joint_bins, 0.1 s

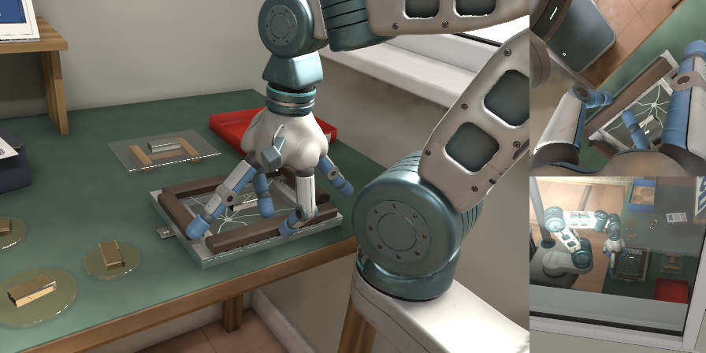R joints -6 -20 -29 142 0 67 20, 389 96 842, 0 0 -100, 99 10 0, 28, tips 0 -24 156, 123 0 139, 0 23 155, -124 0 139. Torso joints 423. Camera -89 386 1203, 77 -43 -47, -45 -89 8

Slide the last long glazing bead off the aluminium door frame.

129 127 115 129 129 129 128 11 128 137 124 126 128 131 128 115 121 129 128 130 128
